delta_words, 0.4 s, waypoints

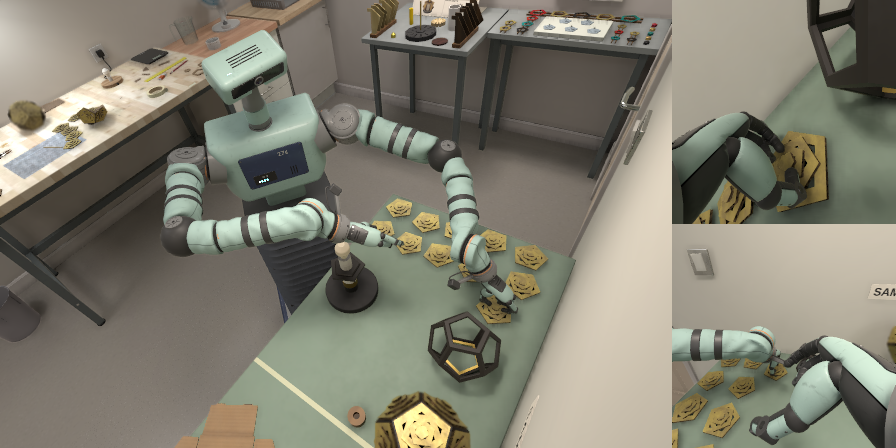R 12 674 572, 50 70 50, 72 -2 -69, 47, tips 13 -1 103, 13 80 103, 5 37 63. L 273 912 490, 0 100 0, -81 0 58, 13, tips 14 -21 90, 14 -57 91, 5 -37 63. Base. Camera 927, -12 73 68, 99 16 0

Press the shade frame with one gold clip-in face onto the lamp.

R right 0 open 1t499500500i500500500m500500500 L right 0 close 7t501495500i501505500m500500500 B500500500
